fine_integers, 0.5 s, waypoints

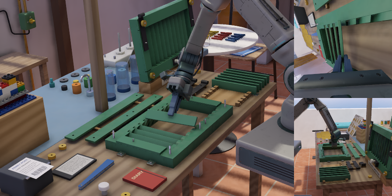R 496 136 849, -18 68 -71, 12 -70 -70, 7. Base. Camera -575 1304 1608, 66 -64 -40, -72 -69 -6
49588,13576,84940,-23525,-2366,1567,676,0,0,0

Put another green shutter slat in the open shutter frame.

49206,15793,82582,-23509,-2006,977,0,0,0,0
